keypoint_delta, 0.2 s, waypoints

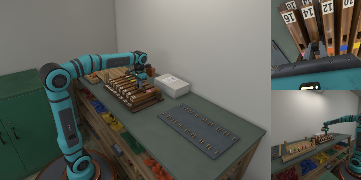R 24 641 1119, 0 100 0, -59 0 81, 21. Base. Camera 1610, 0 51 86, 100 1 0

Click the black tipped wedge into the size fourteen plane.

R501495500505500493496500506 B500500500
